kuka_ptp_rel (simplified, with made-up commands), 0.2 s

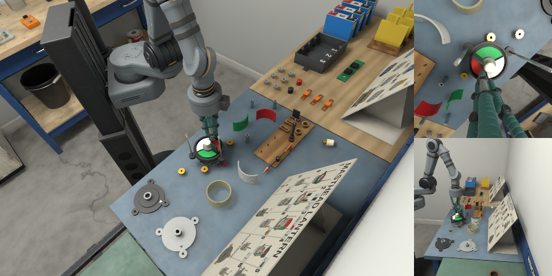R joints 37 31 11 142 -8 31 -9, 271 -306 941, 0 -1 -100, -92 -39 0, 17. Torso joints 775. Base. Camera 193 -894 1667, 6 62 -78, 96 -25 -12

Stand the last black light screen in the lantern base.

PTP_REL {A1 0.07, A2 -0.12, A3 -1.04, A4 -0.09, A5 -0.33, A6 1.27, A7 -0.30}
GRIP(23.1)
